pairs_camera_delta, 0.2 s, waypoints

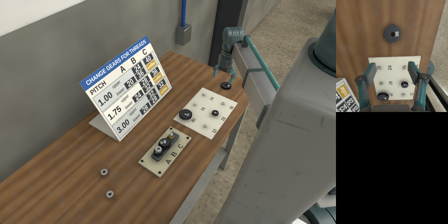R 274 -169 1162, -1 68 73, 82 42 -39, 74. Camera 833, 1 -68 -73

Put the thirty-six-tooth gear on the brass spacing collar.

position x=+35 y=-12 z=+48 rotation rx=+0.1 ry=+0.2 rz=-0.1
